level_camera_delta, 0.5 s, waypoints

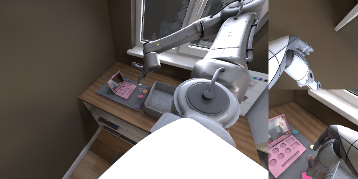R 33 483 519, -28 96 -8, 15 13 98, 15, tips 16 29 122, 18 73 123, 7 47 80, -10 44 71. L -582 151 -86, -34 23 91, 91 -18 38, 104, tips 9 10 133, 25 -112 135, 6 -113 135, -11 -113 131. Base. Head -44 48. Camera 1450, 0 75 66, 100 0 0

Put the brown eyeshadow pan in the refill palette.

R527623539514537497501t500500500i500500500m500500500r500500500 L500500501500500500500 B500500500 E500500
